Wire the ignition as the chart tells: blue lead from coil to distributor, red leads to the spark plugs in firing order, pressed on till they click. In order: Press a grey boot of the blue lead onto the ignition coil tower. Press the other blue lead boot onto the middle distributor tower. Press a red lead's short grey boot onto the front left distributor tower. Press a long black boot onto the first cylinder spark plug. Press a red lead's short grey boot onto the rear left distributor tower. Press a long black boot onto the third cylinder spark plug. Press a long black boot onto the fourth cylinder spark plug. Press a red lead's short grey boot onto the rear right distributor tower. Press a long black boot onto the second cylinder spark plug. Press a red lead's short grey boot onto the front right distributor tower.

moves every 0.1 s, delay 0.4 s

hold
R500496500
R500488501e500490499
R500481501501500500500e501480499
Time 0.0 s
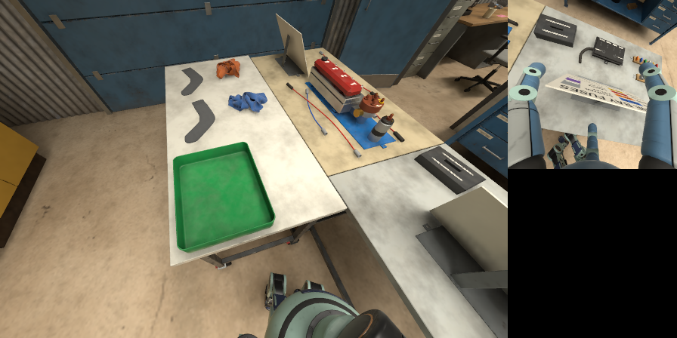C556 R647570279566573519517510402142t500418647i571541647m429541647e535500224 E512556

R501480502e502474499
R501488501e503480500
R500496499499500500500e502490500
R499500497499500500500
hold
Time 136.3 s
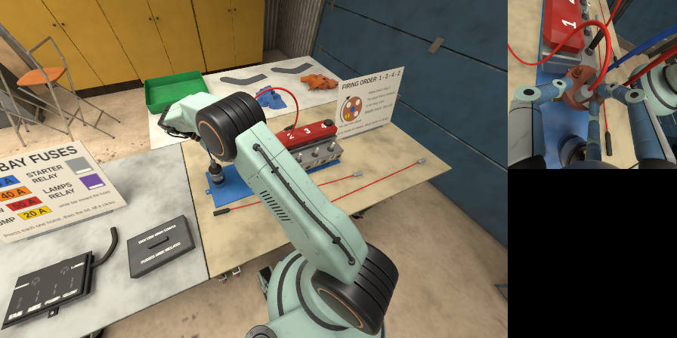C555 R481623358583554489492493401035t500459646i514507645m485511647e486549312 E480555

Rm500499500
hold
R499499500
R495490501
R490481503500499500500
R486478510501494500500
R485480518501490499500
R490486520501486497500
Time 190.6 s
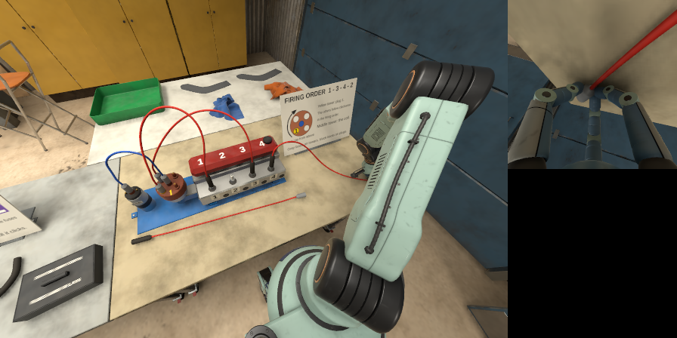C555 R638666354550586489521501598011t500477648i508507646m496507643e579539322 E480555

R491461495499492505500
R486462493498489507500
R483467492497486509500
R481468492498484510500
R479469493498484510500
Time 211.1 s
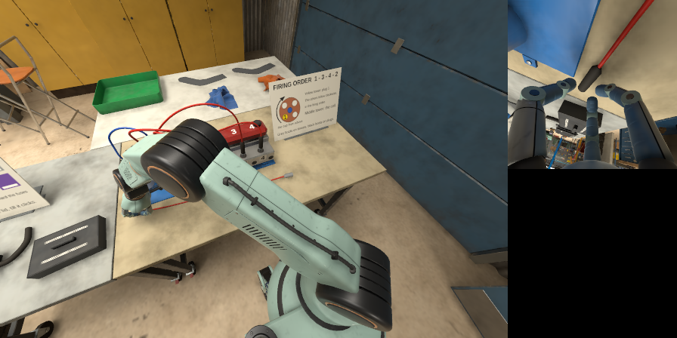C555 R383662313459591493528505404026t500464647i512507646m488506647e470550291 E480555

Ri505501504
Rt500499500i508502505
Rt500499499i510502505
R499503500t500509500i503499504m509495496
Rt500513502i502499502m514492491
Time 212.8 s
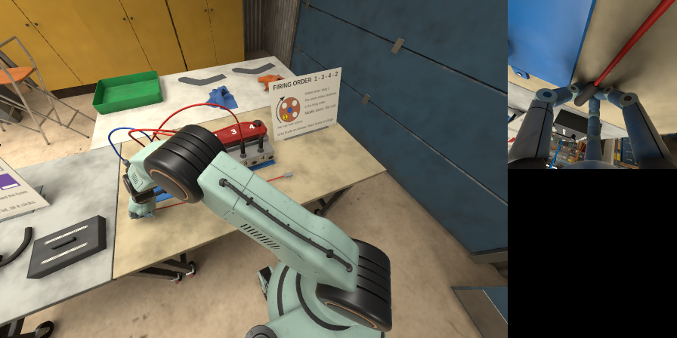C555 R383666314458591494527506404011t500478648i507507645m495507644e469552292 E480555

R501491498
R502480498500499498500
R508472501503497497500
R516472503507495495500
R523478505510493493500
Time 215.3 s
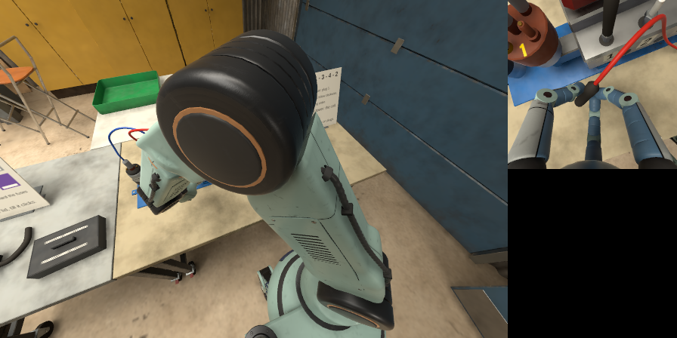C555 R441636330492581558588534465011t500478648i507508645m495507644e497516279 E480555

R525489515513490493500
R523488516513490492500
R521487518513490492500
R518486521513490492500
R515485523512490492500
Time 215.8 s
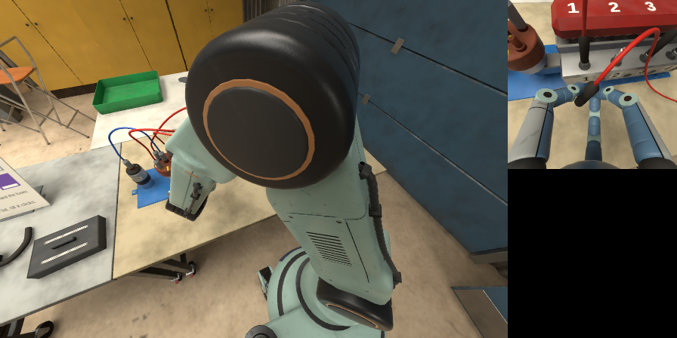C555 R455630338489566574596526491011t500478648i507508645m495507644e503513279 E480555

R512486522510492493500
R509487520509493494500
R506490516508494495500
R504492513506495496500
R502495508504497498500
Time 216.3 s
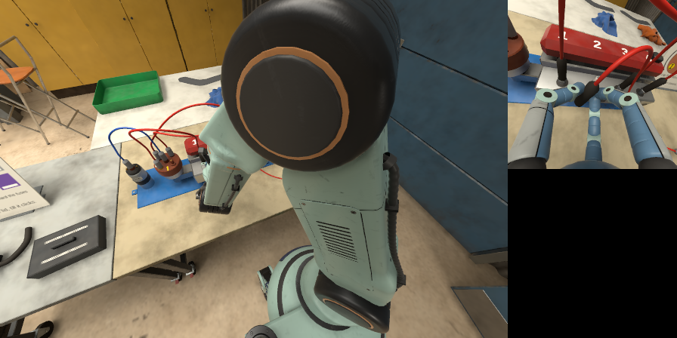C555 R465622350482550585598511514011t500479648i507508645m495507644e509511282 E480555

hold
hold
hold
hold
hold
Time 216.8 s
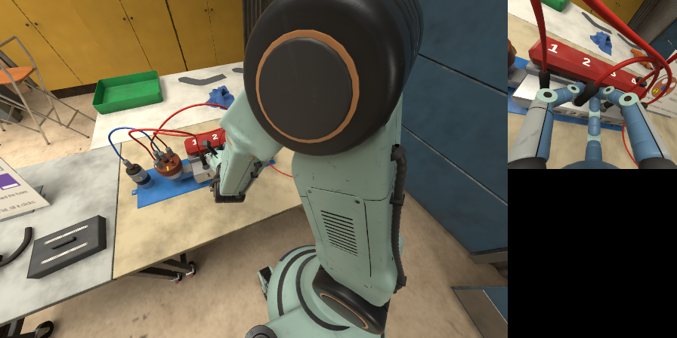C555 R468618357477542588597502524011t500479648i507508645m495507644e511511284 E480555

hold
hold
hold
hold
hold
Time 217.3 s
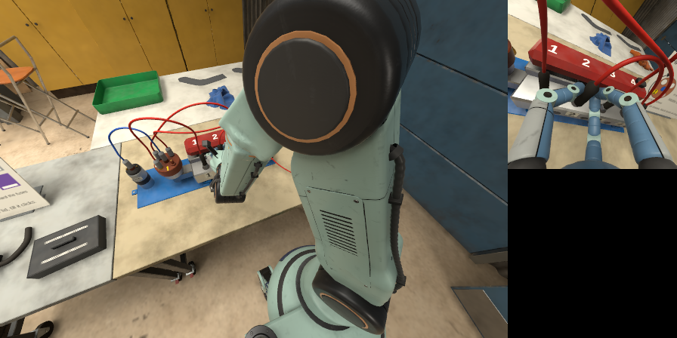C555 R468618357477542588597502524011t500479648i507508645m495507644e511511284 E480555

hold
hold
R499504508500502499500
R498508516501504499500
R498509520501504500500
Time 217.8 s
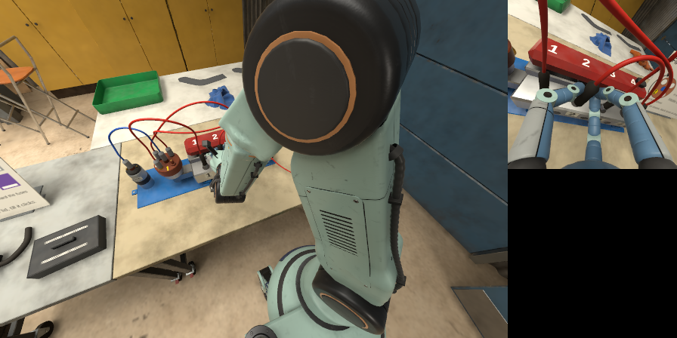C555 R468618357478542588597502524011t500479648i507508645m495507644e511511285 E480555

R499509518501504500500
R500509511500503500500
R500509504500503500500
R499508500
R499508499500502500500
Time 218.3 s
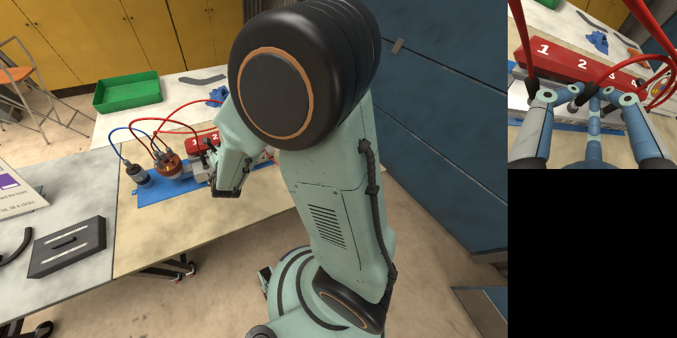C555 R467622364483541590598501518011t500479648i507508645m495507644e506515290 E480555

R500510500500503500500
R500512500
R499512500500501500500
R500513500
R500513500
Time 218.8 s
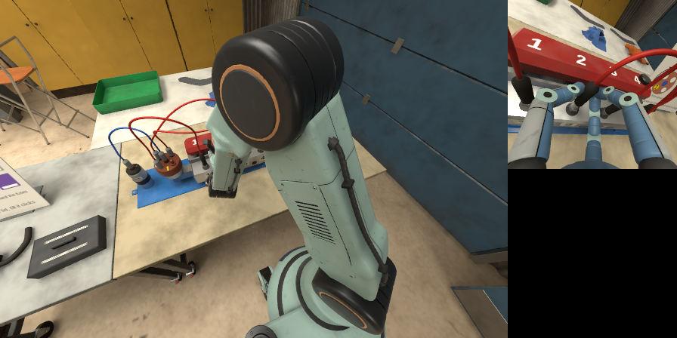C555 R467627365488541590599501513011t500479648i507508645m495507644e501519293 E480555

R500511501500499499500
R501510501500493499500
R502509503499487499500
R502506504499484499500
R502505503500485499500
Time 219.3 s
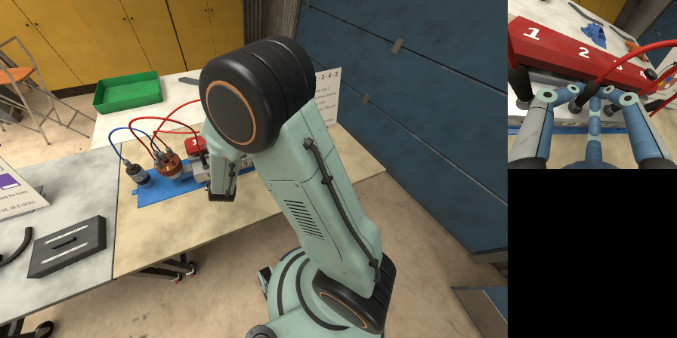C555 R467632366488540591599501513011t500478648i508507646m497507643e497523296 E480555

R501504501500497500500
R499505500499510500500
R498505499499515499500
R499505499499514499500
R500504501499503499500
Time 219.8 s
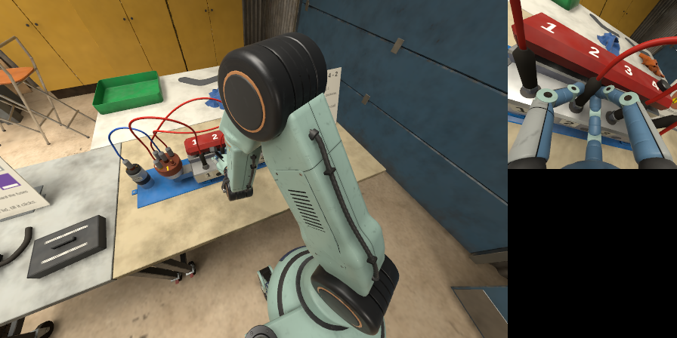C555 R467634366471540587595501531011t500479648i508507646m497507643e501524300 E480555

R501504502499492499500
R502504502499492499500
hold
hold
R500500501
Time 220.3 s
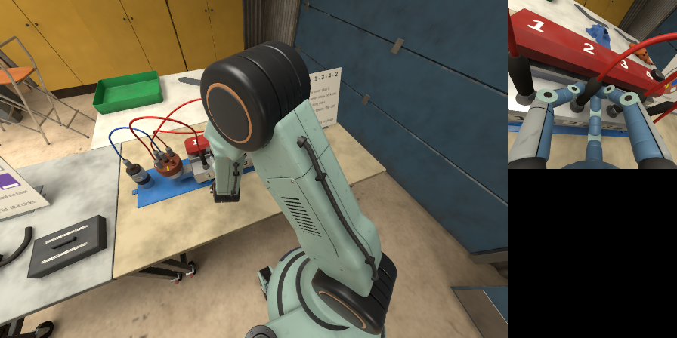C555 R467634366480540589598501521011t500479647i509508646m498508643e498525299 E480555

R500497500
R500497500
hold
hold
Rt500486499i506503500m490506502
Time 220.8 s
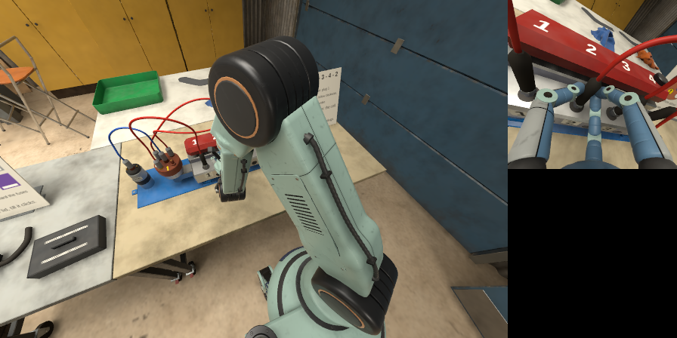C555 R467634366478541588597501524011t500479648i508508646m497507643e500524298 E480555

Rt500488497i509505499m491505500
Rt500490495m491506500
Rt500486499i507503500m497503501
Rt500493501i500498501m500498502
Rt500497503i497496502m501496503
Rt500503502i496495502m501495502
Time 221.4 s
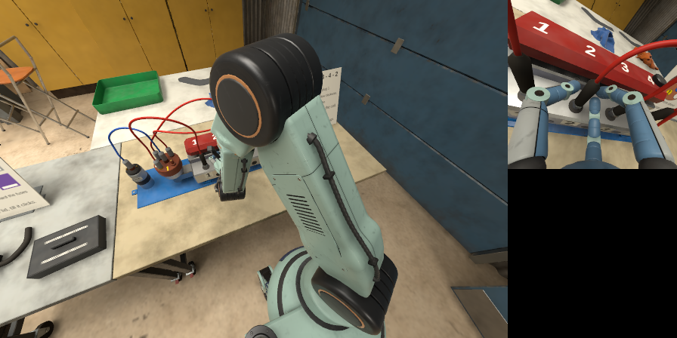C555 R467633366478541588597501524028t500468645i514511645m489511643e500523298 E480555

Rt500503501i497497501
Ri497497500
Ri496496499
R500500500i495495498m500498500
Ri495494497m500497500
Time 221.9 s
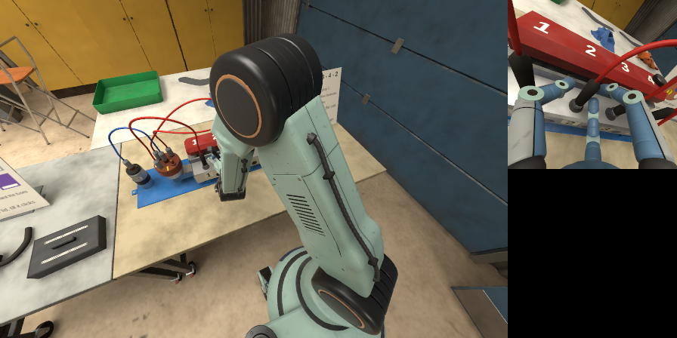C555 R467633366478541588597501524029t500463647i513509647m488508647e500523298 E480555

R501500498i496493496m500497499
R506499491500500501500i497494495
R513497483501501502500i499495496m501499499
R518497480503504505500i501499499m500501500
R519499482505508508500i503504503m500502501
R517500489506510510500i503505504
R515501494507511511500
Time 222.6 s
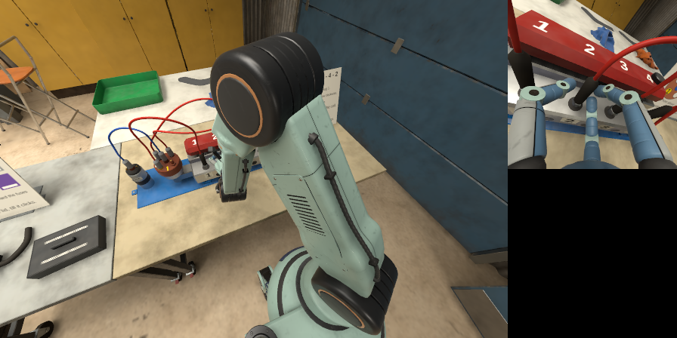C555 R469633363478541588597502523022t500464647i508502644m488505646e501522296 E480555

R515502497507512512500
R515501497508512512500
R516501497508511512500
R516501497508511512500
R516501498508511512500
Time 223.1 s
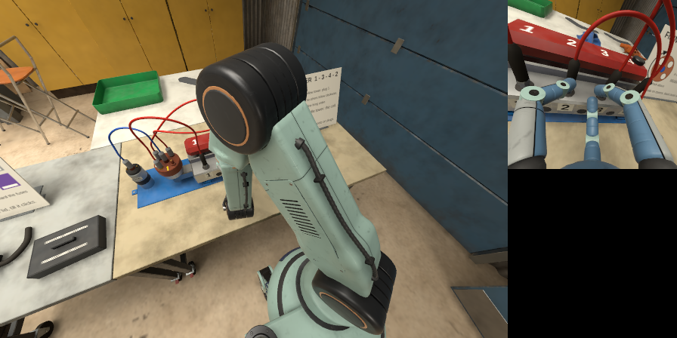C555 R479632357487529595598517508026t500464647i511506646m488507647e493528297 E480555

R516501498509511512500
R517501498509511512500
R517501498508511512500
R517501498508511512500
R517501498509511512500
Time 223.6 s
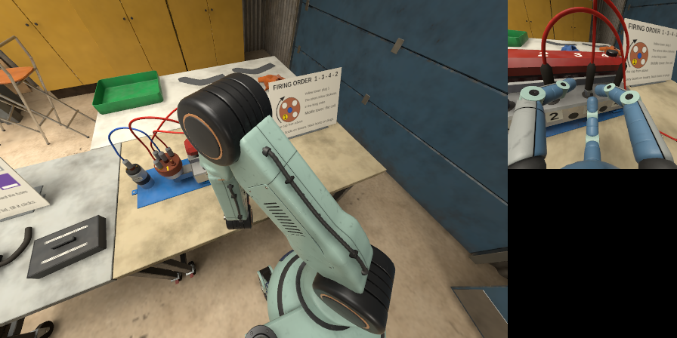C555 R488631356503513599592539492026t500464647i512506647m488507647e484538300 E480555

R518500499509511512500
R518501499508510511500
R518501498509510511500
R517501498509511512500
R517501499509511512500
